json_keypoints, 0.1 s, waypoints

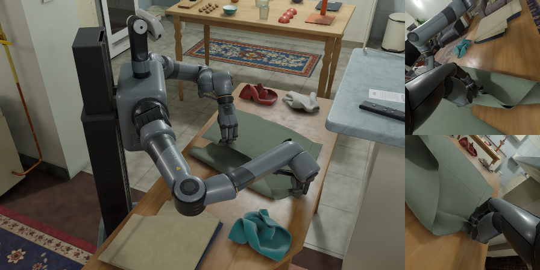R 560 -339 738, 0 0 -100, 47 88 0, 2, tips 18 42 120, 25 61 124, 6 61 124, -13 55 121. L 356 -74 801, 0 0 -100, -8 100 0, 0, tips 18 -45 120, 25 -59 125, 6 -59 125, -13 -52 121. Base. Camera 115 -1265 1657, 11 82 -57, 99 -14 -1
{"right": {"points": [560.7, -339.0, 858.0, 555.0, -348.2, 738.0, 565.4, -328.9, 738.0], "thumb": [18.3, 42.4, 120.4], "index": [24.8, 60.8, 124.4], "middle": [5.6, 60.8, 124.3], "ring": [-13.3, 55.2, 121.2]}, "left": {"points": [356.5, -73.8, 920.8, 355.5, -63.9, 800.8, 357.1, -83.8, 800.8], "thumb": [17.6, -45.4, 120.4], "index": [24.6, -59.0, 125.0], "middle": [5.6, -58.8, 125.2], "ring": [-13.0, -52.1, 120.8]}, "base": [0.0, 0.0, 0.000]}

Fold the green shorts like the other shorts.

{"right": {"points": [562.0, -335.1, 866.0, 556.2, -343.6, 746.0, 565.6, -326.0, 746.0], "thumb": [21.3, 65.5, 109.4], "index": [23.7, 42.3, 117.0], "middle": [5.6, 51.1, 120.3], "ring": [-13.5, 55.1, 121.2]}, "left": {"points": [352.3, -70.8, 937.2, 351.6, -60.6, 817.2, 353.3, -80.5, 817.1], "thumb": [20.8, -67.0, 108.9], "index": [22.6, -39.9, 116.9], "middle": [5.6, -47.4, 119.9], "ring": [-13.2, -52.5, 120.5]}, "base": [0.0, 0.0, -0.001]}
